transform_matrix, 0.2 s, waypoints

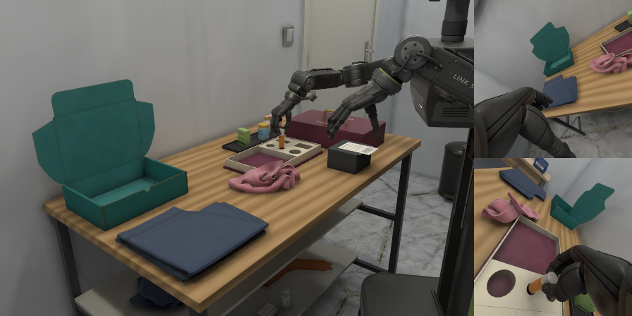R 561 -127 901, 0 0 -100, 79 61 0, 14, tips 13 27 105, 20 53 105, 5 53 105, -8 36 47, -18 35 43. L 345 453 1087, 0 0 -100, -100 0 0, 81, tips 13 10 103, 18 -89 104, 3 -90 105, -11 -90 102, -24 -88 86. Base. Camera 420 1355 1376, 19 -91 -36, -98 -20 -3
right matrix: -0.609 0.794 0.002 0.561 0.794 0.609 0.000 -0.127 -0.001 0.002 -1.000 0.901; gripper: 0.014; thumb: 0.013 0.027 0.105; index: 0.020 0.053 0.105; middle: 0.005 0.053 0.105; ring: -0.008 0.036 0.047; little: -0.018 0.035 0.043
left matrix: -0.002 -1.000 0.002 0.345 -1.000 0.002 -0.003 0.453 0.003 -0.002 -1.000 1.087; gripper: 0.081; thumb: 0.013 0.010 0.103; index: 0.018 -0.089 0.104; middle: 0.003 -0.090 0.105; ring: -0.011 -0.090 0.102; little: -0.024 -0.088 0.086
base: 0.000 0.000 0.000

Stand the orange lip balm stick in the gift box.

right matrix: -0.608 0.793 0.029 0.559 0.793 0.609 -0.001 -0.127 -0.018 0.022 -1.000 0.898; gripper: 0.000; thumb: 0.015 0.044 0.098; index: 0.018 0.045 0.102; middle: 0.005 0.045 0.102; ring: -0.008 0.035 0.047
left matrix: -0.002 -1.000 0.001 0.345 -1.000 0.002 -0.003 0.453 0.003 -0.001 -1.000 1.087
